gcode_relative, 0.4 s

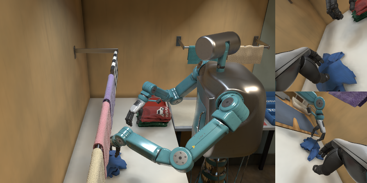R 485 -66 179, 12 10 -99, 73 67 16, 39, tips 15 20 124, 21 74 125, 4 74 126. L 593 115 113, 7 -8 -99, -65 75 -11, 40, tips 15 -19 124, 22 -74 126, 4 -75 126. Base. Camera 453 1142 986, 1 -89 -45, -100 -1 0

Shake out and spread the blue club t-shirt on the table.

T1 G91 G1 X6.9 Y3.0 Z-3.0 A-0.5 B0.0 C0.5 S39.5
T2 G91 G1 X-2.5 Y4.6 Z1.0 A0.0 B0.0 C0.0 S40.3
